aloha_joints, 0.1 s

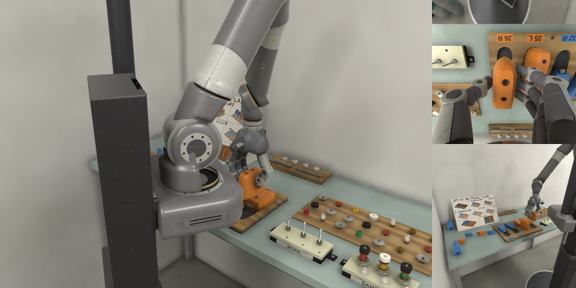R joints 5 25 51 139 -50 35 -46, 317 233 139, 1 1 -100, -45 89 0, 45, tips 0 -34 175, 30 31 177, 0 34 178, -30 35 178. Torso joints 862. Base. Camera -142 -762 709, 30 87 -38, 95 -32 1
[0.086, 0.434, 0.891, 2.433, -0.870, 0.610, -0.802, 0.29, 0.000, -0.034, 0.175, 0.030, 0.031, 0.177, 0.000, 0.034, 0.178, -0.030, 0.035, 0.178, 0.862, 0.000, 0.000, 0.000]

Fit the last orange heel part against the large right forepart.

[0.074, 0.453, 0.879, 2.477, -0.927, 0.562, -0.788, 0.19, 0.000, -0.022, 0.172, 0.030, 0.027, 0.177, 0.000, 0.026, 0.177, -0.030, 0.026, 0.176, 0.862, 0.000, 0.000, 0.000]
